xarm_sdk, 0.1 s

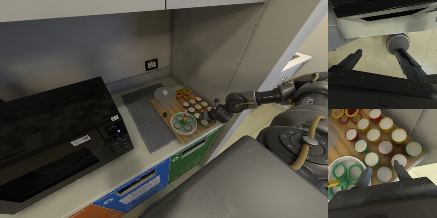R 399 -542 989, 51 -30 -81, -52 -85 -1, 62. L 350 330 1313, 0 0 -100, -34 -94 0, 110. Base. Head -32 46. Camera 118 -43 1583, 59 -37 -72, -53 -85 0
right.set_servo_cartesian([398.6, -542.1, 989.2, -179.5, -36.0, -31.6])
right.set_gripper_position(483)
left.set_servo_cartesian([350.0, 329.8, 1312.5, 179.8, 0.0, -20.1])
left.set_gripper_position(850)
base.move(0.0, 0.0, 0.0)
head.move(-31.9, 46.0)

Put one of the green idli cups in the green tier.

right.set_servo_cartesian([389.2, -596.0, 986.4, -180.2, -36.1, -41.0])
left.set_servo_cartesian([350.0, 329.9, 1312.5, 179.8, 0.0, -20.1])
